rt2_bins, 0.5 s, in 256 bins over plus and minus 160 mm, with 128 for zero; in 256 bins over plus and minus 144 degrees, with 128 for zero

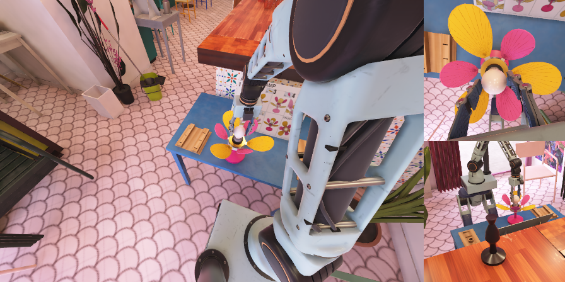R 412 187 215, 1 1 -100, 38 -93 0, 63. Base. Camera -13 161 731, 53 20 -83, 36 -93 0

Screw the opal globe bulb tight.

0 129 128 126 128 128 180 139 128 128 128
